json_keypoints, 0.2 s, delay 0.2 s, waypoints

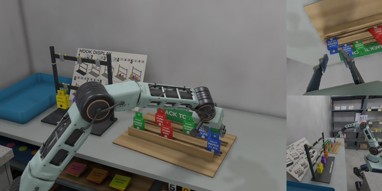R 623 -400 126, 65 -4 -76, 6 100 0, 52. Base. Camera -437 -622 780, 81 41 -43, 45 -89 -1
{"arm": {"points": [545.3, -394.8, 217.3, 620.9, -435.3, 126.1, 625.3, -363.9, 126.0]}, "base": [0.0, 0.0, 0.000]}

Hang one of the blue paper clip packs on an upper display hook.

{"arm": {"points": [552.5, -395.3, 202.8, 628.1, -435.8, 111.6, 632.5, -364.4, 111.6]}, "base": [0.0, -0.2, 0.000]}
